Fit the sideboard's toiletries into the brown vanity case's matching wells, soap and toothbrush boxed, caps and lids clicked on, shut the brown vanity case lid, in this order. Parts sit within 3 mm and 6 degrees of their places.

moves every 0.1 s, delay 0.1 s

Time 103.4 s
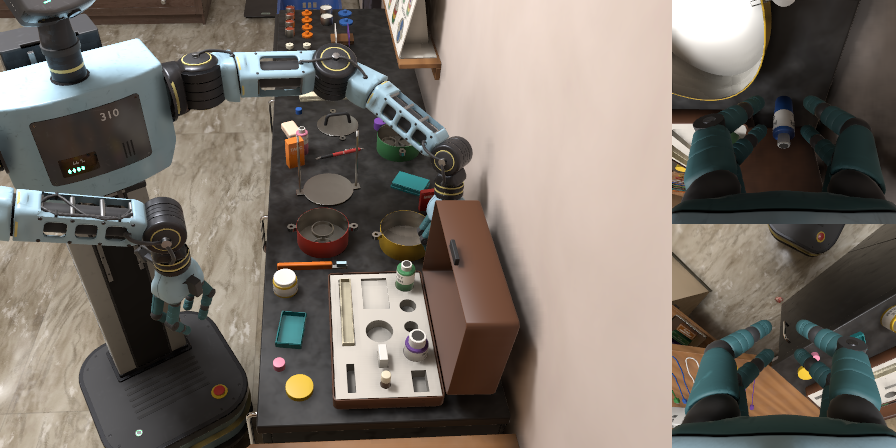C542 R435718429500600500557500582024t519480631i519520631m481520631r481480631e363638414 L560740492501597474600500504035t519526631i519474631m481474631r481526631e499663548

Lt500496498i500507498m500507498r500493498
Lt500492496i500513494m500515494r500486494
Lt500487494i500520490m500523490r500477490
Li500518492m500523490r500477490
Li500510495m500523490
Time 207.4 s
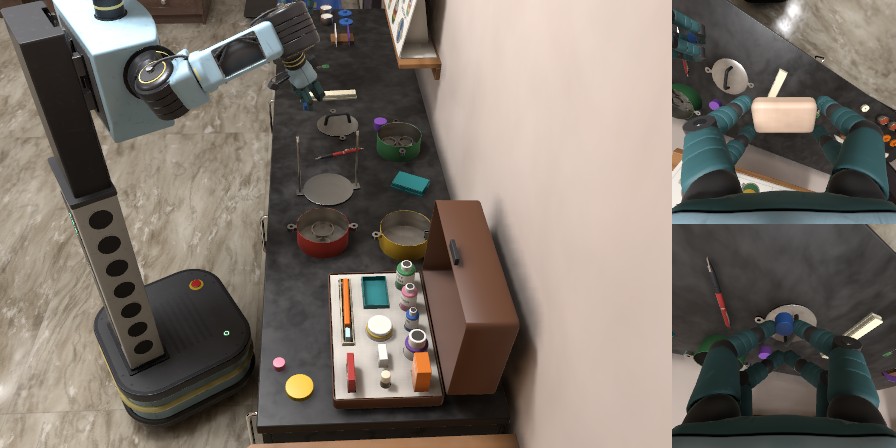C542 R486723618530594517453499588012t519486630i519515630m481506627r481494627e478637541 L474681671500600500448500585065t519540631i519459631m481460631r481541631e397632669

R513481443499513500500e504500445
R511485455499510500500
R507490468
R504494483499503500500
hold
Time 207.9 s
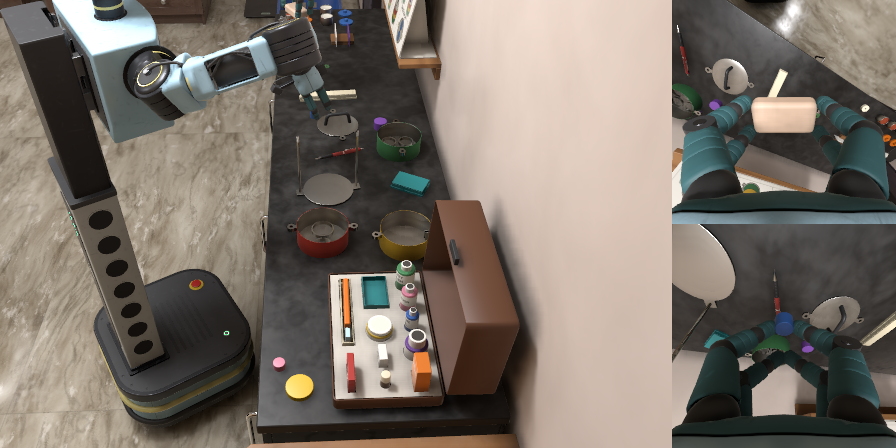C542 R492716597532594512468499595012t519486630i519515630m481506627r481494627e479635520 L474681671500600500448500585065t519540631i519459631m481460631r481541631e397632669

hold
hold
hold
hold
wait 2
R498500500
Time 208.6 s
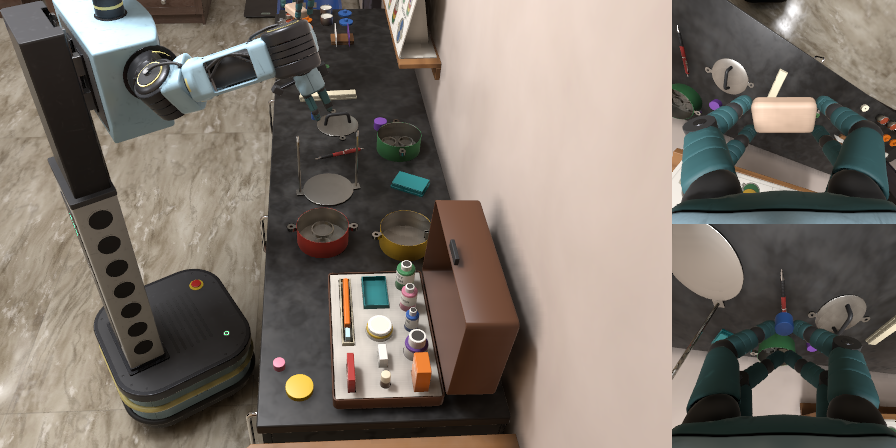C542 R492716595533594511469500595012t519486630i519515630m481506627r481494627e479635518 L474681671500600500448500585065t519540631i519459631m481460631r481541631e397632669

hold
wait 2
B500499499
B497492494
B492479485
B487463474
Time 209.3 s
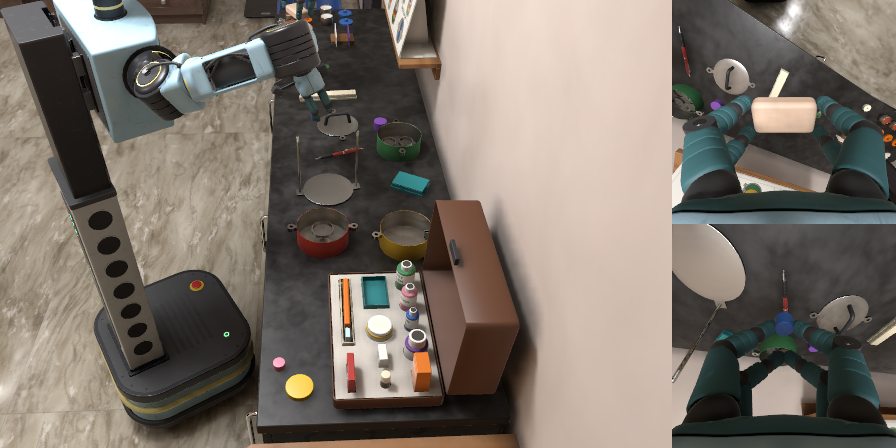C542 R492716593533594510470500596012t519486630i519515630m481506627r481494627e479635517 L475681670500600499449501586065t519540631i519459631m481460631r481541631e398632668

B483452466
B480446462
B480446462
B482452466
B486463473
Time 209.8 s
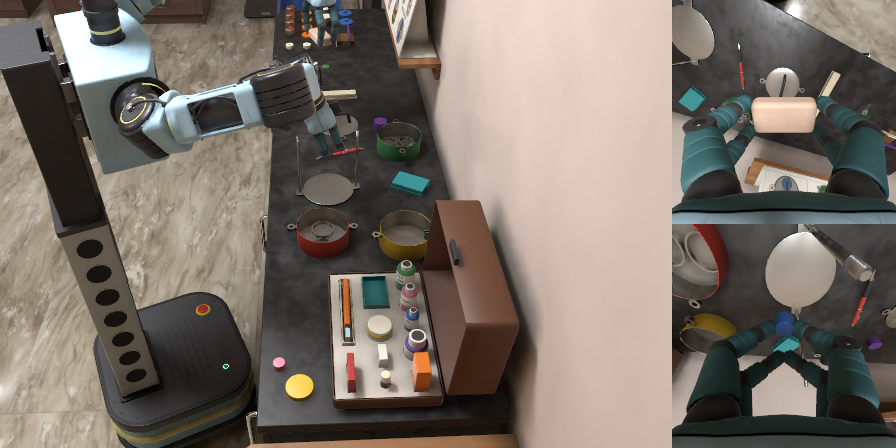C542 R500716549534594507482499598012t519486630i519515630m481506627r481494627e477635479 L492680627500600500460500592065t519540631i519459631m481460631r481541631e414632639

R498499506 B492478483
B497489492
B498488491
B496476483
B494461472
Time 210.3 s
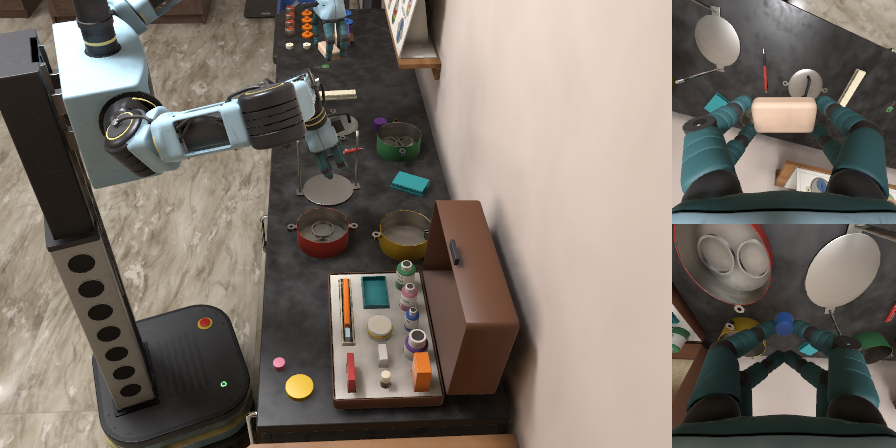C542 R502716534534594504488501599012t519486630i519515630m481506627r481494627e475635461 L498681613500600499465501594065t519540631i519459631m481460631r481541631e421632624

B491450464
B490445460
B490446462
B492452467
B493463474
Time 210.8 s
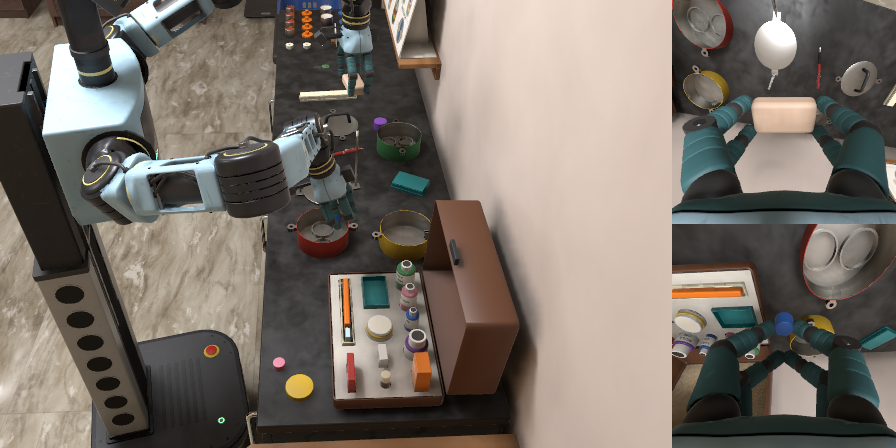C542 R506716489534594501501499600012t519486630i519515630m481506627r481494627e470635425 L513680566500600500477500597065t519540631i519459631m481460631r481541631e437632593

B496478483
B498490492
B500489492
B501476485
B501461474
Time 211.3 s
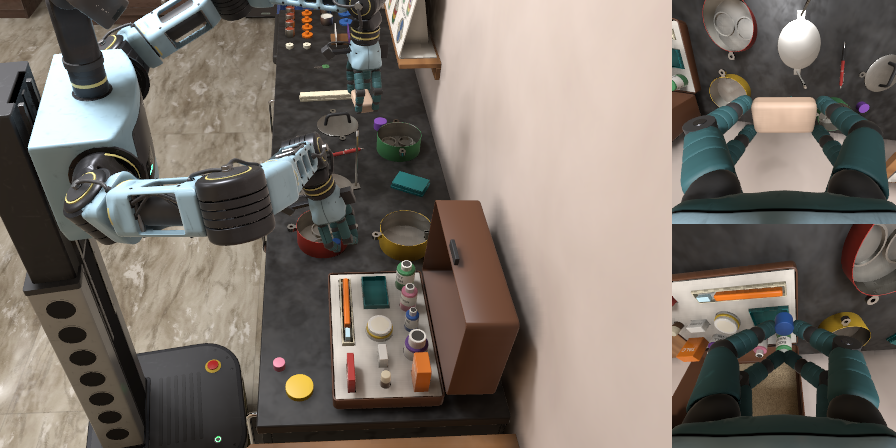C542 R506715475534594498506500600012t519486630i519515630m481506627r481494627e467635408 L516681553500600499482501598065t519540631i519459631m481460631r481541631e443632578

B500450467
R500501489 B499444463
B500444464
B500451468
B500462475
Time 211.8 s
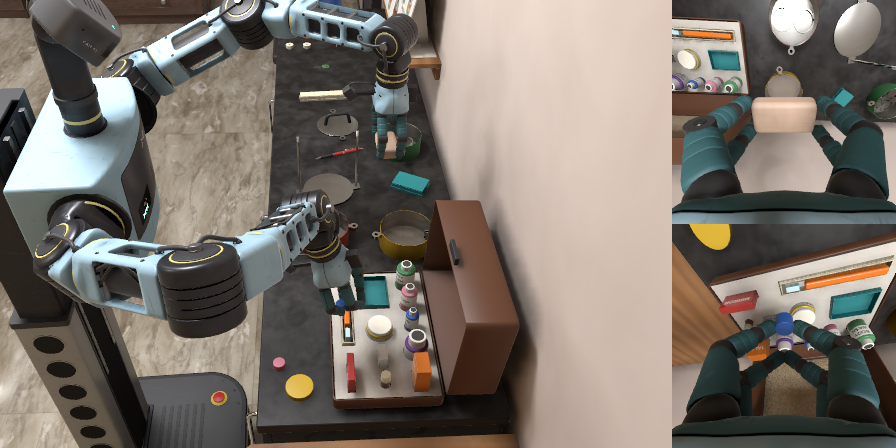C542 R508716431534594495518499598012t519486630i519515630m481506627r481494627e461635374 L528680507500600500494500600065t519540631i519459631m481460631r481541631e457632546

B500475483
hold
hold
hold
hold
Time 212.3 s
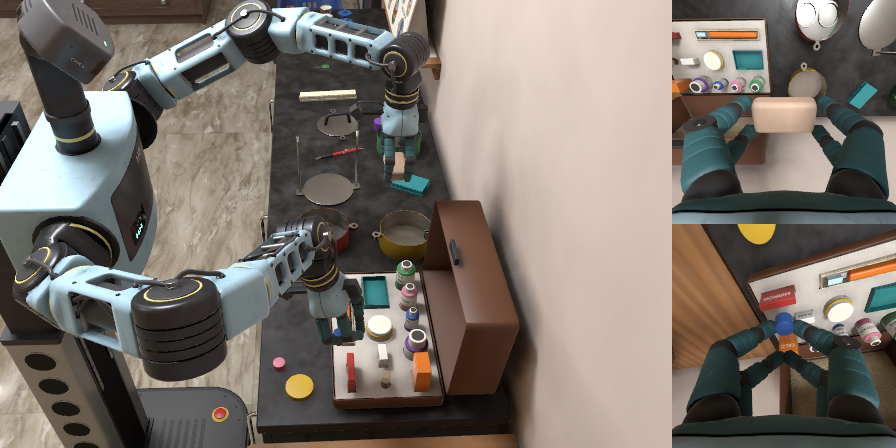C542 R507716419534594493522500598012t519486630i519515630m481506627r481494627e458635359 L530681494500600500498500600065t519540631i519459631m481460631r481541631e462632531

hold
hold
hold
Rt500510497i500481492
hold
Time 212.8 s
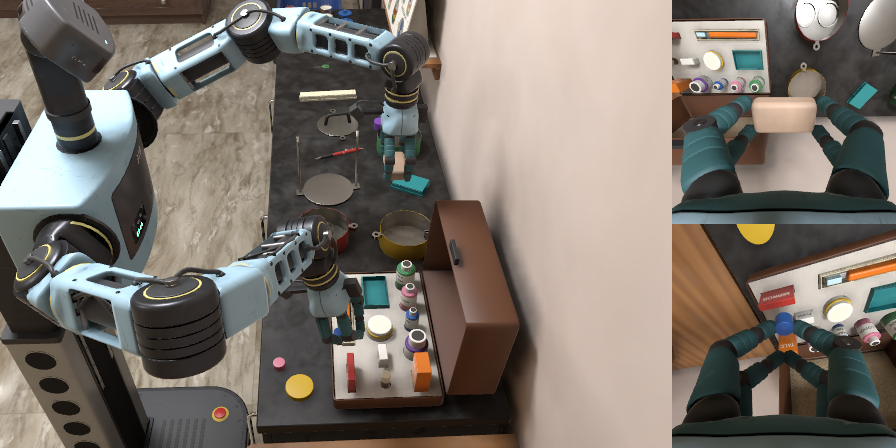C542 R507716419534594493522500598012t519486630i519515630m481506627r481494627e457635359 L530681494500600500498500600065t519540631i519459631m481460631r481541631e462632531

hold
hold
hold
L497506496
L496515491
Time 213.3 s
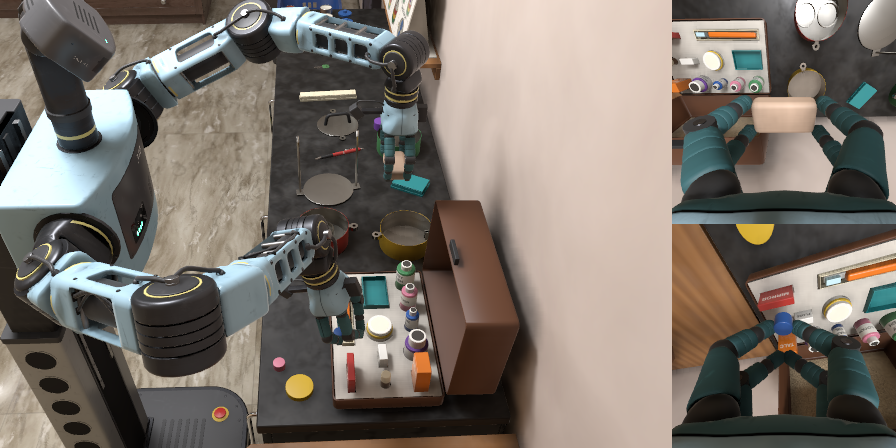C542 R507716419534594493522500598012t519485630i519514630m481506627r481494627e457635359 L530681494500600500498500600065t519540631i519459631m481460631r481541631e462632531

L493530483
L491543476
L489552470
L488557468
L487559467
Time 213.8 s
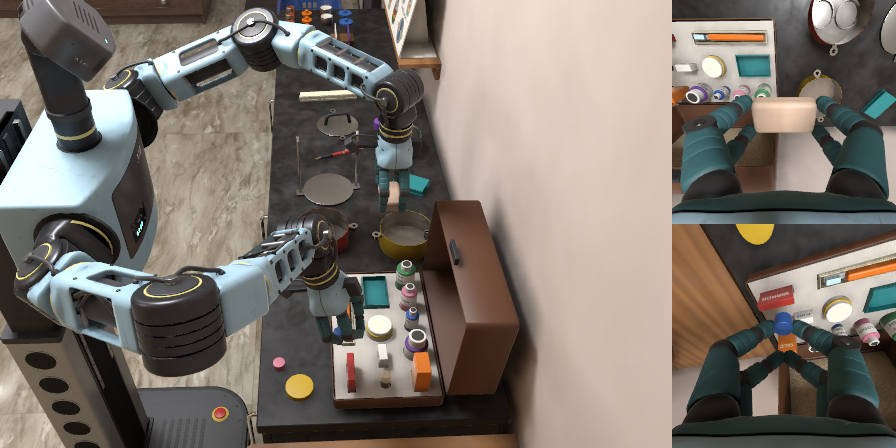C542 R507716419534594493522500598012t519485630i519514630m481506627r481494627e457635359 L527696485500600500498500600065t519540631i519459631m481460631r481541631e464636530

L488560468
L488560469
L489560471
L491558475500500499500
L492553480
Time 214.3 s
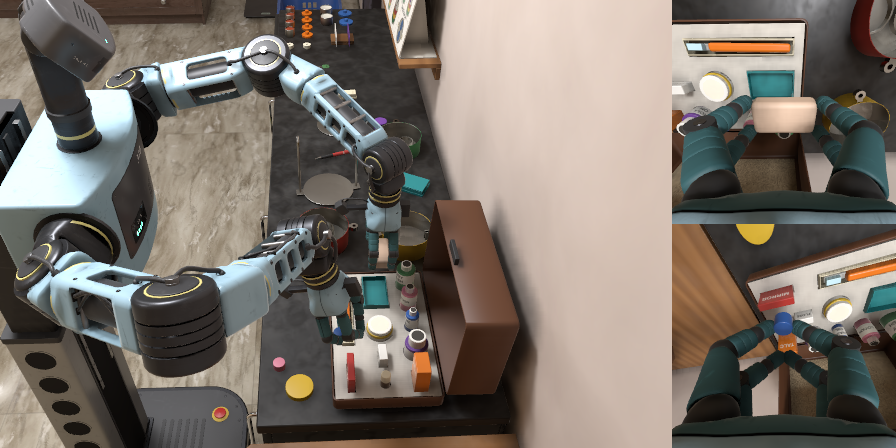C542 R507716419534594493522500598012t519485630i519514630m481506627r481494627e457635359 L523722472500600500498500600065t519540631i519459631m481460631r481541631e468646523

L494540487
L496525493
L498512498
hold
hold
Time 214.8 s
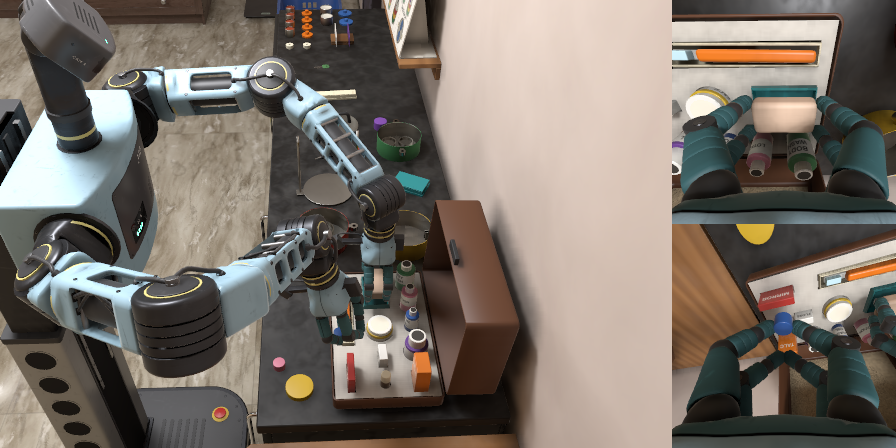C542 R507716419534594493522500598012t519485630i519514630m481506627r481494627e457635359 L521736467500600500498500600065t519540631i519459631m481460631r481541631e470654518

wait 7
Rt500512495i500483492
L499499502
hold
hold
hold
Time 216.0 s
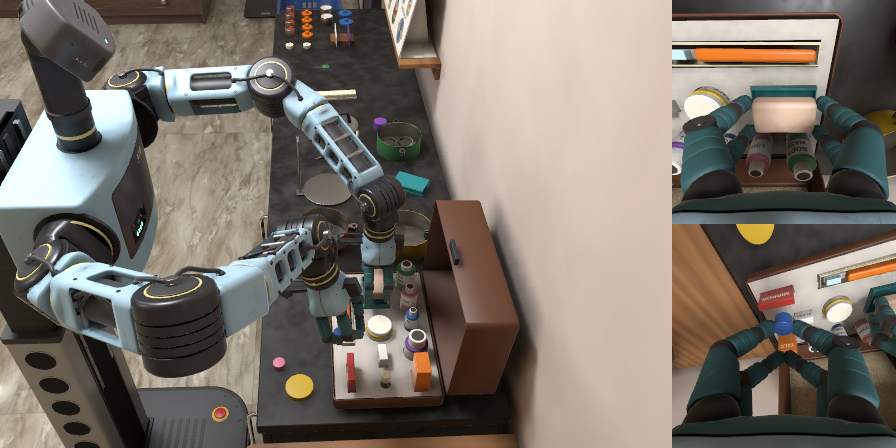C542 R507716419534594493522500598012t519485630i519514630m481506627r481494627e457635359 L522736467500600500498500600065t519540631i519459631m481460631r481541631e470655518

hold
L499502501
L499505501
L499507501
L499508500
L499507500
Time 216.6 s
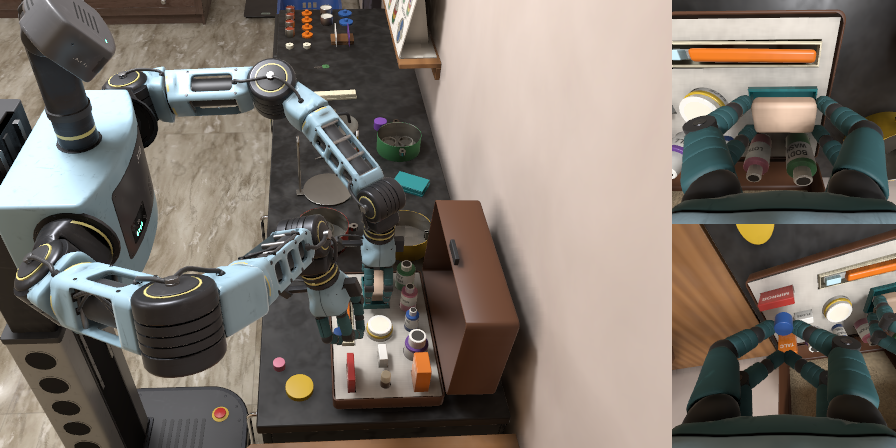C542 R507716419534594493522500598012t519485630i519514630m481506627r481494627e457635359 L522738468500600500498500600065t519540631i519459631m481460631r481541631e470656518

L499506500
L499504501
hold
hold
hold
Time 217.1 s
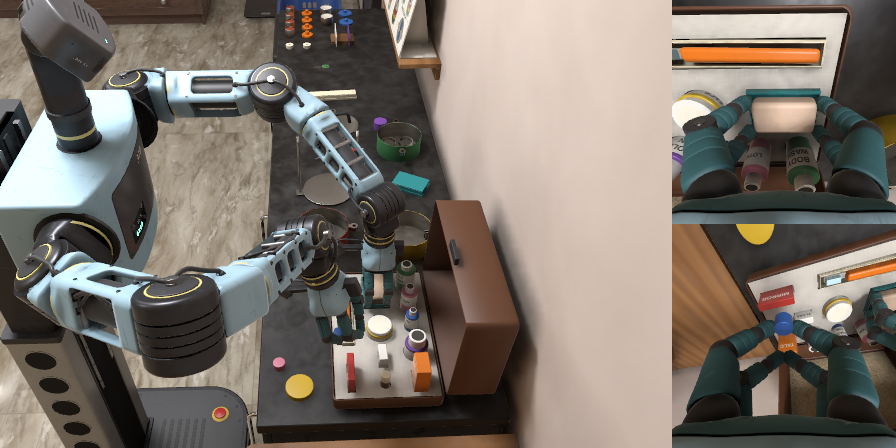C542 R507716419534594493522500598012t519485630i519514630m481506627r481494627e457635359 L522741467500600500498500600065t519540631i519459631m481460631r481541631e470657517

Lt500493500i500511499m500512499r500488499
Lt500498500i500504500m500504500r500496500
Lt500501500i500499500m500499500r500501500
Lt500503500i500497500m500497500r500503500
Lt500505500i500495500m500495500r500505500
Lt500508500i500492500m500492500r500508500
Lt500505500m500494500r500505500
Li500497500
R500499502 L498499500
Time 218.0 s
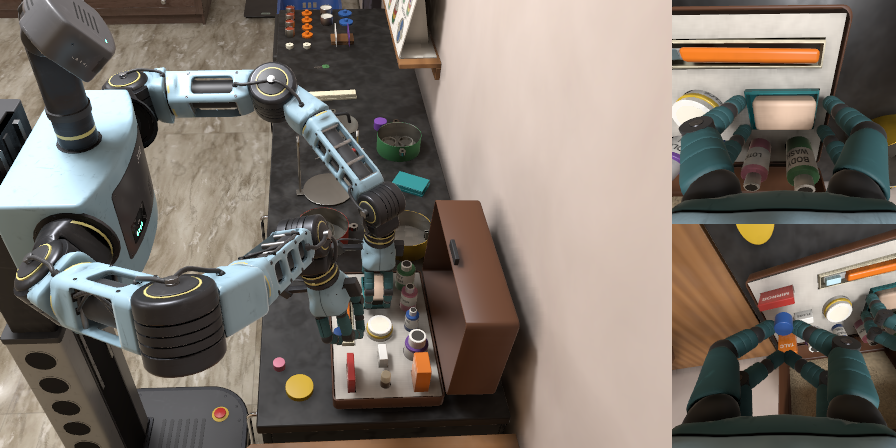C542 R507716419534594493522500598012t519485630i519514630m481506627r481494627e457635359 L522741468500600500498500600081t519549631i519452632m481452631r481548631e470657517

R504499506 L498495501
R510499513 L496488501
R521500525 L491476504499502500500
R532500536 L482466507499504500500
R541503543499500501500 L470460513499508500500
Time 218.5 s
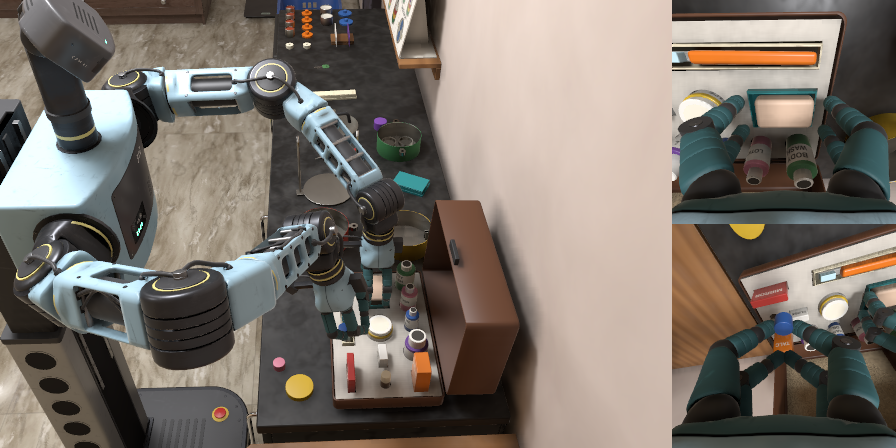C542 R511716422533594493522500598012t519485630i519514630m481506627r481494627e460635363 L521737468500600500498500600082t519549631i519451632m481451631r481549631e470655519

R547505545 L459460518500510500500e487462536
R550510542 L452463520500511501500
R552514536500499500500e521528555 L451469520500511501500
R549519527e516529551 L460477515500508501500
R544522518 L472485510500505501500
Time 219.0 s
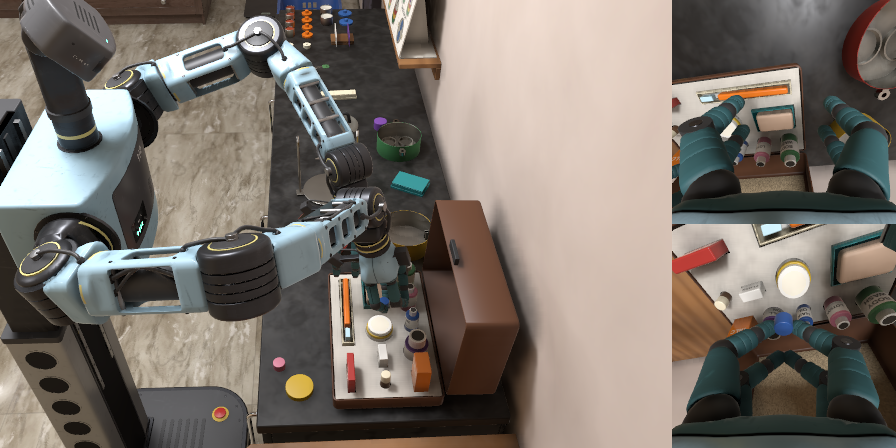C542 R530719440531595491522502598012t519485630i519514630m481506627r481494627e471643385 L505722474501600499512501599082t519549631i519451632m481451631r481549631e464640534

R531519510500500499500 L485492505
R518514504
R508507501
hold
hold
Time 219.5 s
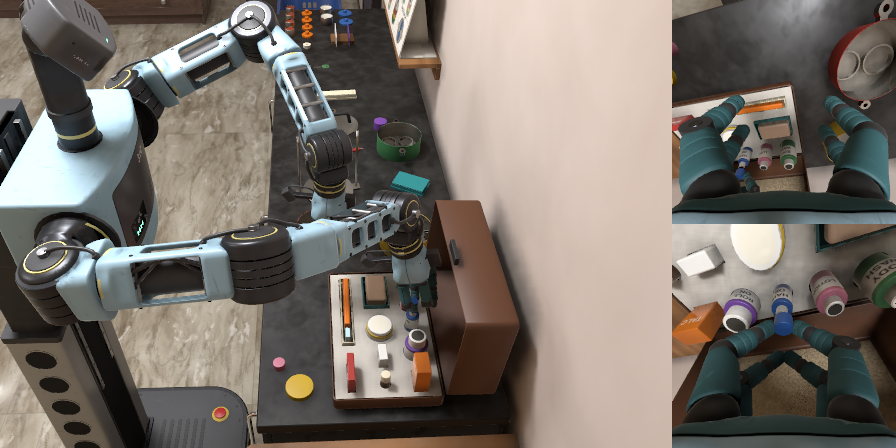C542 R543726445530595491522502598012t519485630i519514630m481506627r481494627e474652398 L498718477501600499516501599082t519549631i519451632m481451631r481549631e461636539

R499500499
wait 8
L499499499
hold
hold
R497494493 L502503496t500501500i500499500m500499500r500501500
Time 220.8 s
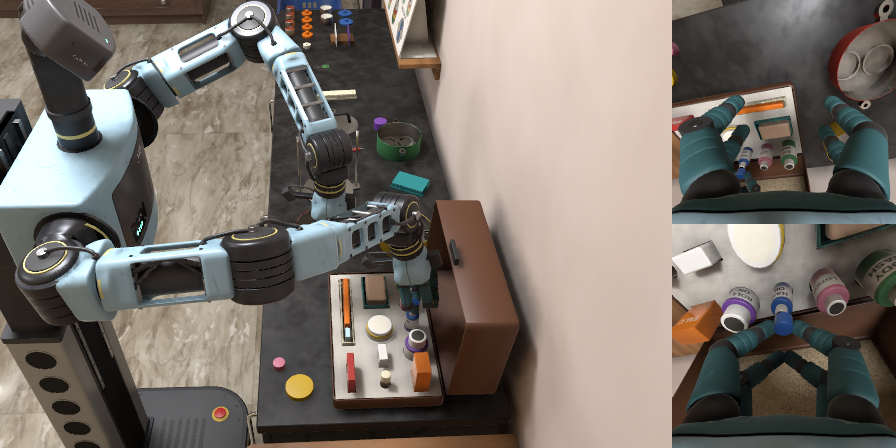C542 R543727445531595491522502598012t519485630i519514630m481506627r481494627e474652398 L498718477500600499516501599082t519549631i519451632m481451631r481549631e461636539

R496489485 L507507491501498500500
R494479473 L517514484501495500500
R493474464500500499500 L527520479501492500500
R493474465 L537525478500490500500
R494480473 L543527481500488500500
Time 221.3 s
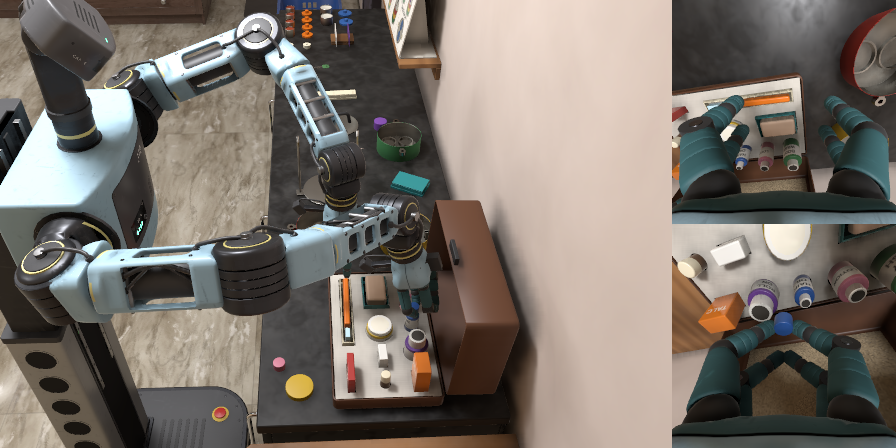C542 R542720436532594491522502598012t519485630i519514630m481506627r481494627e473648390 L505723472499600500510500599083t519549631i519450632m481451631r481549631e465640533

R496489485 L543526487500489499500
L537524493500491499500
L525518497
L514512500500497498500
hold
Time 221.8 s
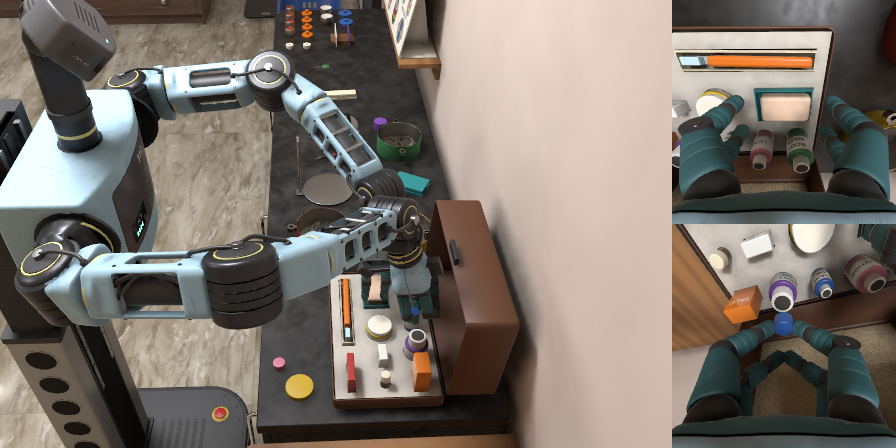C542 R541716431532594491522501598012t519485630i519514630m481506627r481494627e471644382 L520733467499600500497500600083t519549631i519450632m481451631r481549631e470652519

L501502500
hold
L499500500500500500500
hold
hold
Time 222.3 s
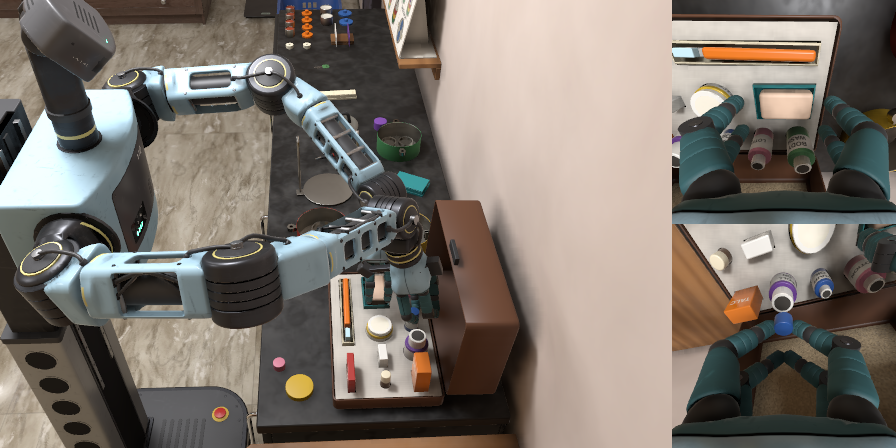C542 R541716431532594491522502598012t519485630i519514630m481506627r481494627e471644382 L522734467500600501496499600083t519549631i519450632m481451631r481549631e470653518

hold
L499503502
L499508503
L499513503
L499515503
L499513502
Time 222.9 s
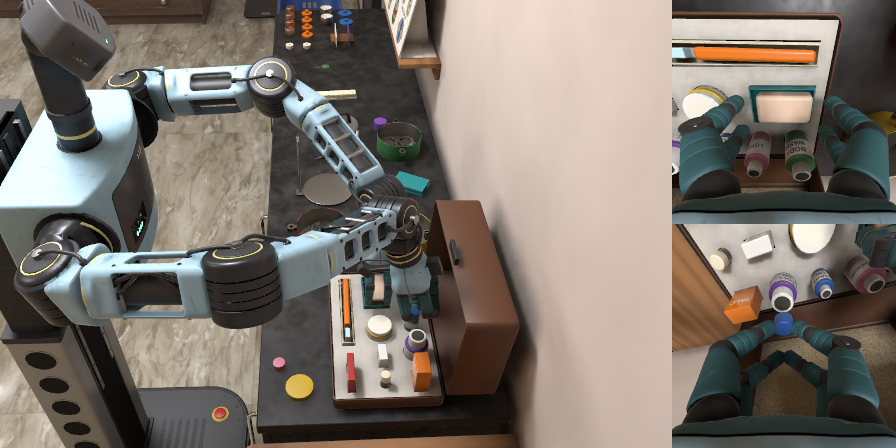C542 R541716431532594491522502598012t519485630i519514630m481506627r481494627e471644382 L522737468500600501496499600083t519549631i519450632m481451631r481549631e470654518

L499510501
hold
hold
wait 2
Lt500489500i500510500m500511500r500489500
hold
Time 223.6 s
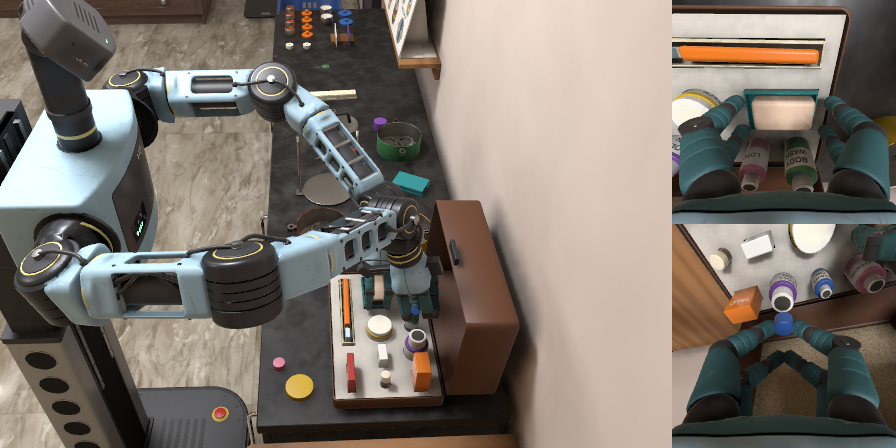C542 R541716431532594491522502598012t519485630i519514630m481506627r481494627e471644382 L522740468500600501496499600083t519549631i519450632m481451631r481549631e470657517

Lt500496500i500510500
Lt500498500i500504500
Lt500494500i500508500m500509500r500492500
Lt500491499i500512499m500513499r500488499
Lr500488499
L498500500499500500500m500513499
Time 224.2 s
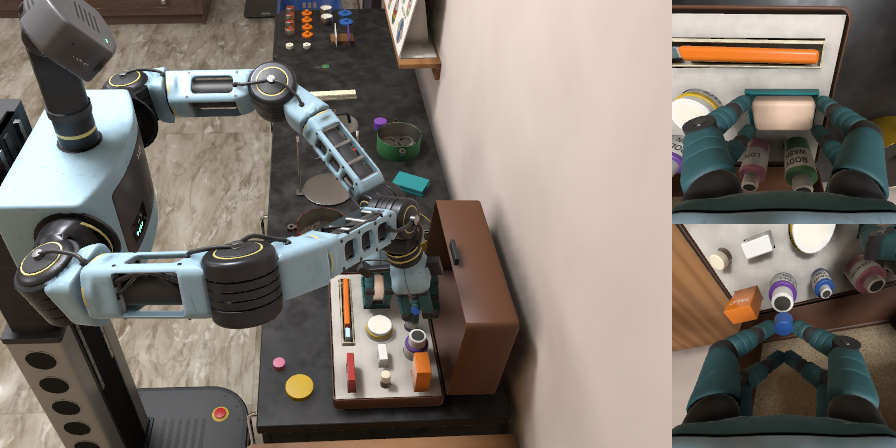C542 R541716431532594491522502598012t519485630i519514630m481506627r481494627e471644382 L522740468500600501496499600065t519540631i519459632m481459631r481541631e470657517

L498500499
L498500498
hold
R499499500
hold
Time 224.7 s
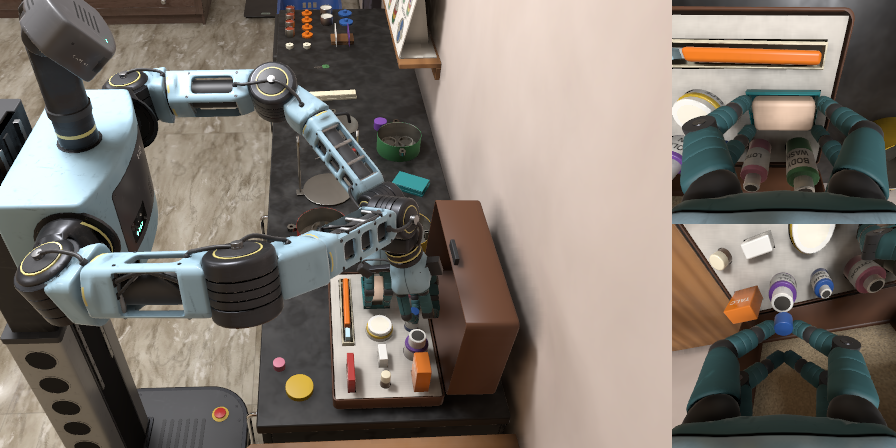C542 R541716431532594491522502598012t519485630i519514630m481506627r481494627e471644382 L522741467500600500496500600065t519540631i519459631m481459631r481540631e470657517

hold
Lt500496500i500506500m500506500r500494500
Lt500500501i500499500m500499500r500500501
Lt500502500i500498500m500498500r500502500
Lt500504500i500496500m500496500r500504500
Lt500508500i500493500m500493500r500507500
Lt500507500i500494500m500494500
L498499500500499499500t500504500i500497500
hold
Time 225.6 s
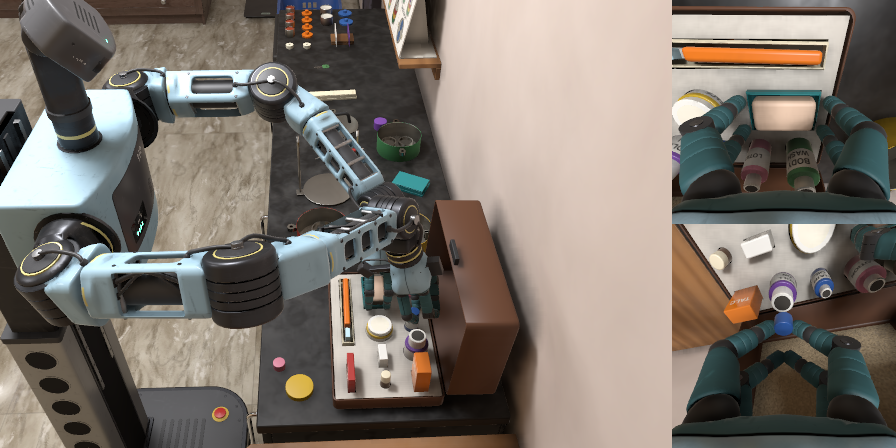C542 R541716431532594491522502598012t519485630i519514630m481506627r481494627e471645383 L522741467500600500496500600081t519549631i519452632m481452631r481548632e470657517

L498496501
L498492501
L494482502500502500500
L488471505500504500500
R499501505 L476463509500507500500
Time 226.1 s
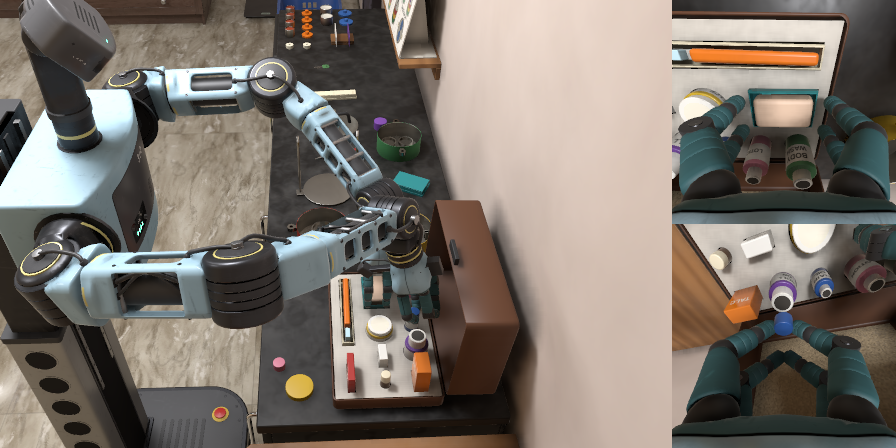C542 R541716431532594491522502598012t519485630i519514630m481506627r481494627e471644382 L521737467501600500497500600081t519549631i519452632m481451631r481549632e470655518

R500504514e503503515 L465460515500509500500
R502511525e506509526 L455462518500511500500
R505520536e508517538 L451466521500512501500
R505525536e508522539 L455472519500511501500
R503523528 L466480514
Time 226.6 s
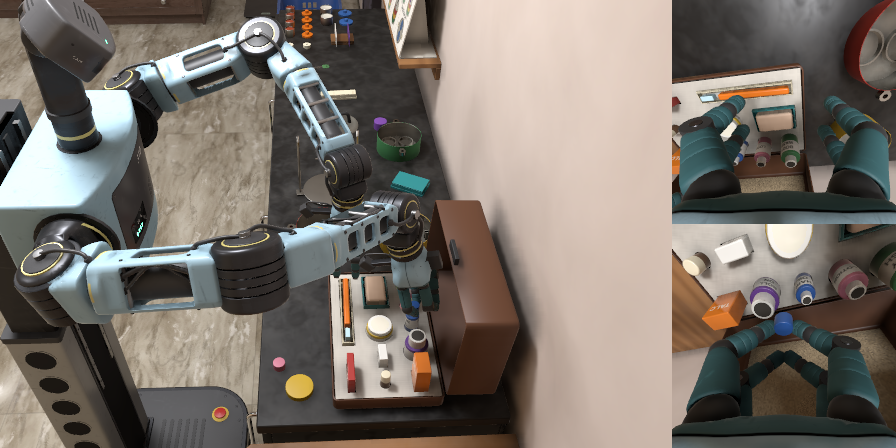C542 R542721439532594491522502598012t519485630i519514630m481506627r481494627e473647389 L505722474502600499511500599081t519549631i519452632m481451631r481549632e465641532

R501516515 L478488508500504501500
hold
R499503500 L495498500501501501500
hold
hold
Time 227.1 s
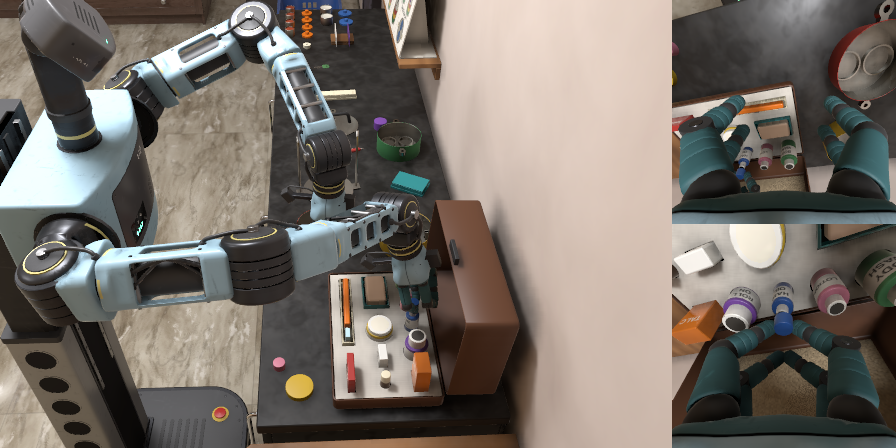C542 R543726445532594491522502598012t519485630i519514630m481506627r481494627e474652397 L498718477501600500516500599081t519549631i519452632m481451631r481549632e461637539

hold
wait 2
Ri500483493
hold
hold
R499501499
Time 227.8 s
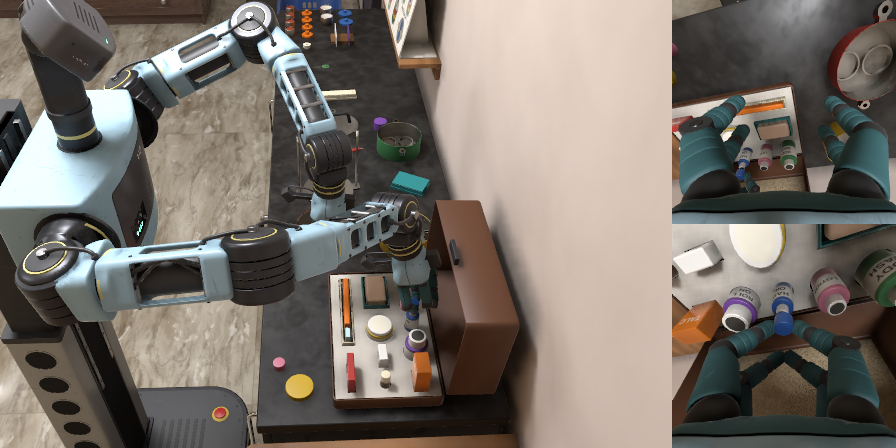C542 R543726445532594491522502598012t519486630i519514630m481506627r481494627e474652397 L498718477500600500516500599081t519549631i519452632m481451631r481549632e461637539

R500502498
R500503498
R499503498
R499504499
R498507500
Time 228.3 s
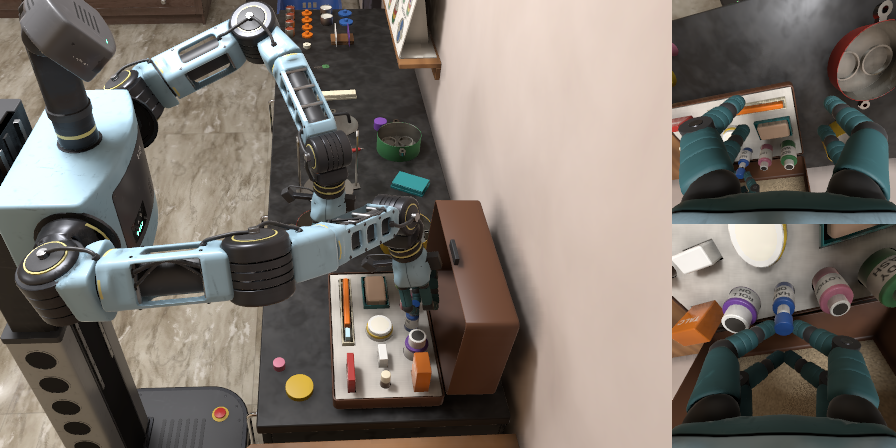C542 R544727444532594491522502598012t519486630i519514630m481506627r481494627e474652397 L498718477500600500516500599081t519549631i519452632m481451631r481549632e461637539

R499509500
R498510500
R499507499
hold
hold
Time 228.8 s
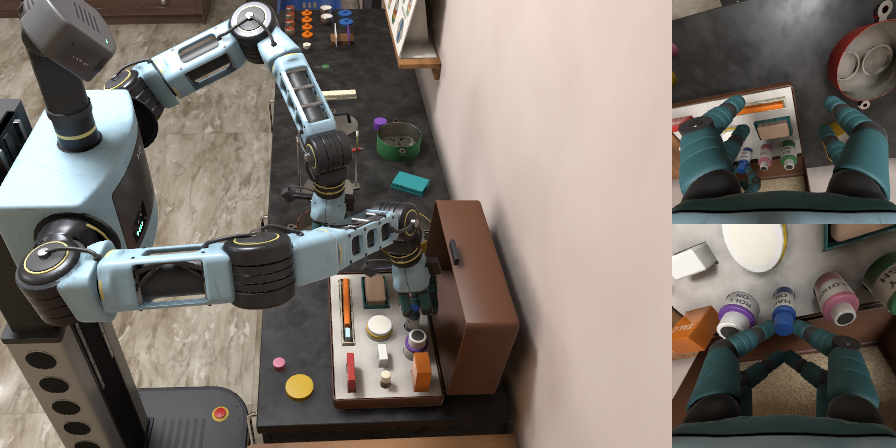C542 R544731444532594491522502598012t519486630i519514630m481506627r481494627e474654397 L498718477501600500516500599081t519549631i519452632m481451631r481549632e461637539

hold
hold
Rt500506498i500491497m500496498r500504498
Rt500500501i500501500m500499500r500499500
Rt500498500i500502500m500502500r500498500
Rt500496500i500504500m500504500r500496500
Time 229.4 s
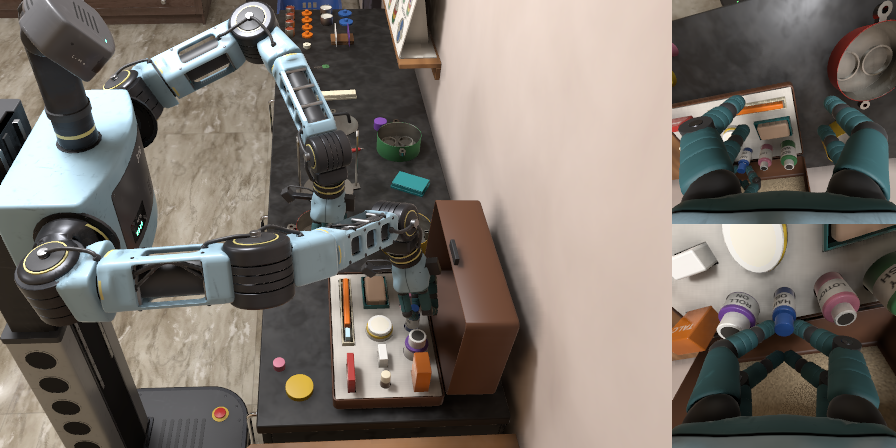C542 R544731444532594491522502598015t519485631i519516631m481507627r481493627e474654397 L498718477501600500516500599081t519549631i519452632m481451631r481549632e461637539

Rm500504500
hold
R498499500t500498500i500502500m500507502r500493502
Rm500508503r500492503
R499497500t500498501m500508503r500492503
